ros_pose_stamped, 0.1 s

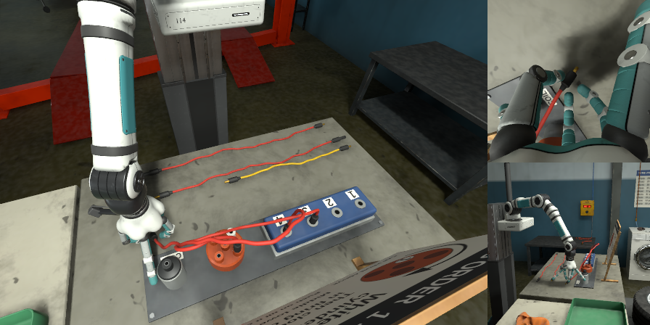R 597 -274 43, -6 -1 -100, -22 98 0, 32, tips 0 -24 147, 113 -37 129, 14 19 147, -14 20 146, -113 -37 129. Base. Camera 930 -163 637, -61 26 -75, 36 93 2
pose: {position: {x: 0.5965, y: -0.2742, z: 0.0432}, orientation: {x: 0.112, y: -0.993, z: 0.002, w: 0.031}}
gripper: {position: 0.0318}
thumb: {thumb_x: 0.0000, thumb_y: -0.0236, thumb_z: 0.1466}
index: {index_x: 0.1126, index_y: -0.0367, index_z: 0.1294}
middle: {middle_x: 0.0142, middle_y: 0.0193, middle_z: 0.1466}
ring: {ring_x: -0.0141, ring_y: 0.0197, ring_z: 0.1463}
little: {little_x: -0.1131, little_y: -0.0365, little_z: 0.1289}
base: {forward: 0.0000, left: 0.0000, turn_left: 0.000}

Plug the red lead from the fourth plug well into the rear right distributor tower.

pose: {position: {x: 0.5961, y: -0.2743, z: 0.0322}, orientation: {x: 0.107, y: -0.994, z: 0.001, w: 0.032}}
thumb: {thumb_x: 0.0000, thumb_y: -0.0244, thumb_z: 0.1463}
index: {index_x: 0.1124, index_y: -0.0370, index_z: 0.1290}
middle: {middle_x: 0.0146, middle_y: 0.0198, middle_z: 0.1472}
ring: {ring_x: -0.0141, ring_y: 0.0193, ring_z: 0.1470}
little: {little_x: -0.1129, little_y: -0.0364, little_z: 0.1292}
base: {forward: -0.0001, left: 0.0000, turn_left: 0.000}
